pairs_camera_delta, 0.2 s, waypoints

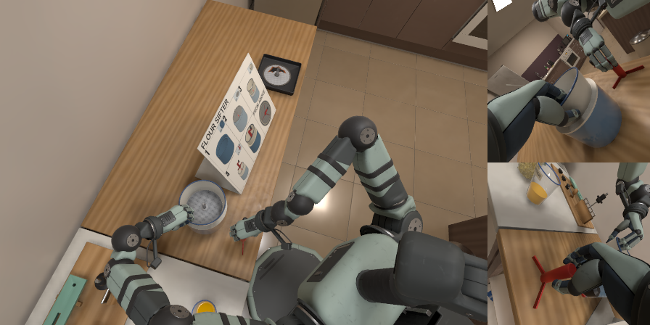R 3 240 867, -8 42 91, -97 17 -17, 34, tips 13 15 105, 18 62 105, 4 62 105, -11 62 102. L -172 180 822, 24 24 94, -75 67 2, 2, tips 13 -31 104, 17 -46 105, 4 -44 104, -10 -45 101. Base. Camera 957, 5 -42 -91

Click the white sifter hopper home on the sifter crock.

R: position x=+1 y=+2 z=+2 rotation rx=+0.0 ry=-0.1 rz=+0.0 grip=-8 thumb thumb_x=+0 thumb_y=+4 thumb_z=+0 index index_x=+0 index_y=-3 index_z=+0 middle middle_x=+0 middle_y=-5 middle_z=+0 ring ring_x=+0 ring_y=-6 ring_z=+0 | L: position x=+1 y=+0 z=-3 grip=+14 thumb thumb_x=+0 thumb_y=+8 thumb_z=+0 index index_x=+1 index_y=-10 index_z=+0 middle middle_x=+0 middle_y=-10 middle_z=+1 ring ring_x=+0 ring_y=-9 ring_z=+0 | base forward=+0 left=+0 turn_left=+0.0
